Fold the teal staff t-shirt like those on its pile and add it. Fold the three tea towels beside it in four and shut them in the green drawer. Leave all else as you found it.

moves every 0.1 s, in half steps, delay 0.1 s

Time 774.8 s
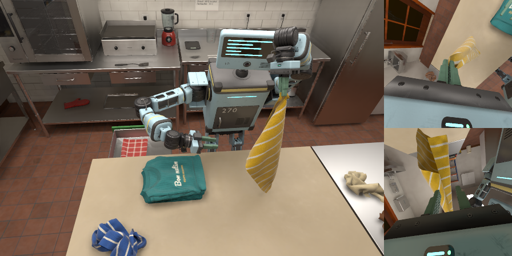C542 R532702449597521511488500599037e438694507 L592629443505588453465546582003e633630508

hold
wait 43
L503500500501504499500
L507500498503508494500
L513502498505510489500
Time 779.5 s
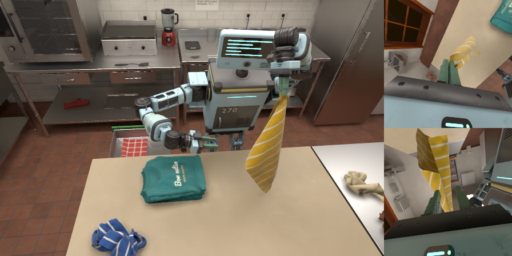C542 R532702449597521511488500599037e438694507 L593629443505588454467545583003e633630508

L514502500507512487500
L514502500508514486500
L516500498507514484500
L514502497507514484500
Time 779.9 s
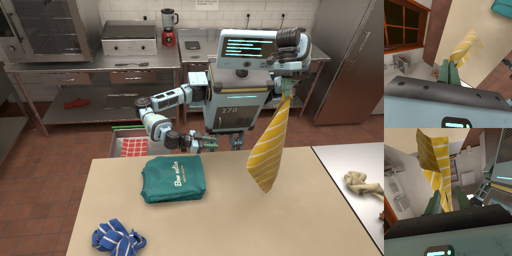C542 R532702449597521511488500599037e438694507 L596629443510590458480544588003e632630508

L516502498507514487500
L516502498507514487500e492496506
L516500498507514484500e488492510
L514500500507514484500e486494509
